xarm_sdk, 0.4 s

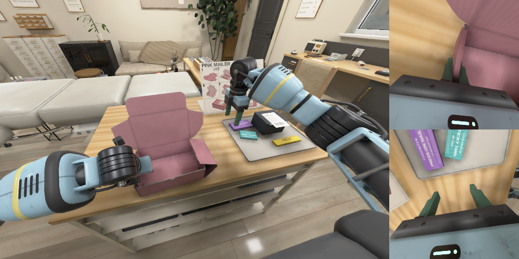R 635 -298 117, 0 1 -100, -100 -3 0, 72. L 515 114 32, 50 4 -87, 7 -100 -1, 9. Base. Head -14 41. Camera 209 -18 458, 74 -18 -65, -24 -97 0
right.set_servo_cartesian([634.7, -297.9, 116.9, -180.0, 0.3, -88.2])
right.set_gripper_position(558)
left.set_servo_cartesian([515.2, 114.0, 31.6, -179.2, -29.9, 3.5])
left.set_gripper_position(67)
base.move(0.0, 0.0, 0.0)
head.move(-14.0, 40.5)

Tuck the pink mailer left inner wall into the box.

right.set_servo_cartesian([635.3, -299.5, 115.5, -180.0, 0.4, -88.2])
left.set_servo_cartesian([515.8, 112.3, 31.6, -179.1, -29.9, 3.5])
left.set_gripper_position(0)
base.move(24.4, -53.6, 0.2)
head.move(-13.9, 40.5)
